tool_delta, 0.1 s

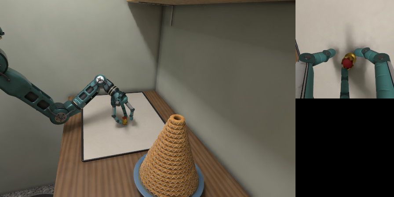R -86 536 845, 35 93 -14, -86 37 35, 51, tips 0 -34 152, 30 17 152, -29 17 153. Base. Camera 583, 3 43 90, 100 -7 0

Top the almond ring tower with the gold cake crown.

R499502504500500500492t500502500i498499500m502499500 B500500500
